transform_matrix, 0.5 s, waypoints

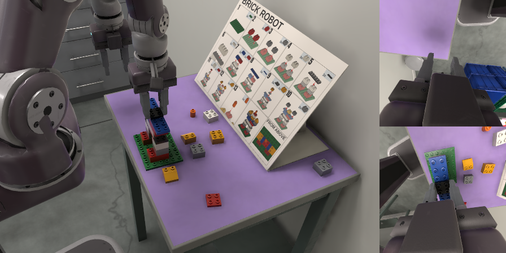R 339 -39 129, 0 0 -100, 97 -23 0, 31. L 339 168 134, 0 0 -100, -97 22 0, 41. Base. Camera 40 -610 649, 43 61 -67, 83 -56 2
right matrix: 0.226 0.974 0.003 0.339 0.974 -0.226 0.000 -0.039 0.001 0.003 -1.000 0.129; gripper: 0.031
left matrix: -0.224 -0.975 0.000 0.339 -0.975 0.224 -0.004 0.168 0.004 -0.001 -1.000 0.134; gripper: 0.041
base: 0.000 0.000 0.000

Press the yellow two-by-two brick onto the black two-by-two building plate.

right matrix: 0.226 0.974 0.001 0.338 0.974 -0.226 0.002 -0.039 0.002 0.001 -1.000 0.135; gripper: 0.042
left matrix: -0.224 -0.975 0.000 0.339 -0.975 0.224 -0.003 0.168 0.003 0.000 -1.000 0.134
